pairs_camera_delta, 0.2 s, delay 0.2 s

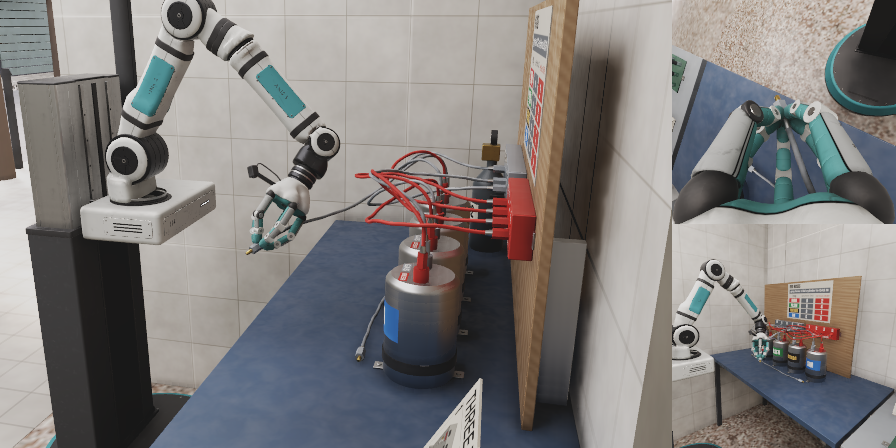R -157 36 1388, -50 84 -22, 56 50 66, 11, tips 0 -12 146, 12 -4 146, 9 11 147, -9 10 146, -11 -4 147. Base. Camera 635, 0 -96 -29

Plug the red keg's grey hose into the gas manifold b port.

position x=+44 y=-76 z=+29 rotation rx=+1.4 ry=-19.0 rz=-15.9 grip=-11 thumb thumb_x=+0 thumb_y=+11 thumb_z=-6 index index_x=-16 index_y=+6 index_z=-11 middle middle_x=-12 middle_y=-15 middle_z=-12 ring ring_x=+12 ring_y=-14 ring_z=-11 little little_x=+18 little_y=+6 little_z=-12
